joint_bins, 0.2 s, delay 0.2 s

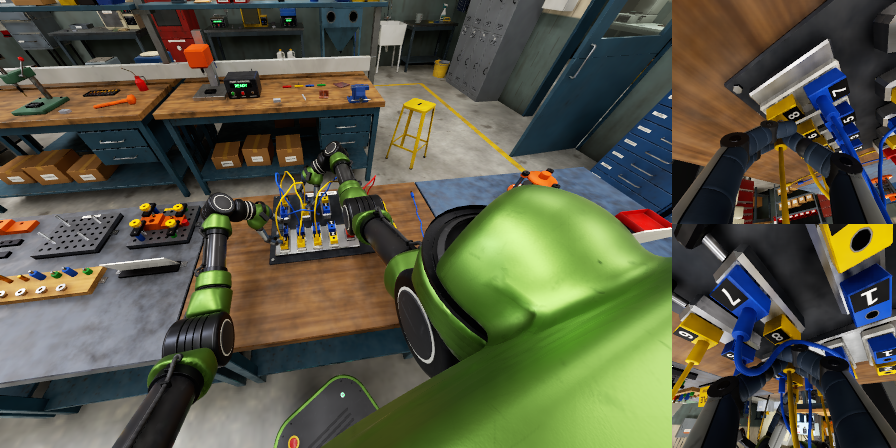R joints 26 56 37 54 -88 137, 711 -365 93, -19 51 -84, -87 -48 -9, 0, tips 0 -4 142, 12 -3 141, -12 15 148. L joints -26 47 56 49 -77 145, 614 -196 96, -32 -31 -90, 38 -91 18, 0, tips 0 6 142, 12 4 141, -12 -14 147. Torso joints 589. Base. Head -38 48. Camera 94 -49 733, 52 -41 -75, -61 -79 0

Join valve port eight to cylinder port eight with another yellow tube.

128 130 124 129 129 126 0 128 128 128 128 128 128 128 128 128 128 128 128 128 128 128 0 128 129 129 128 128 128 128 129 127 128 128 128 128 128 128
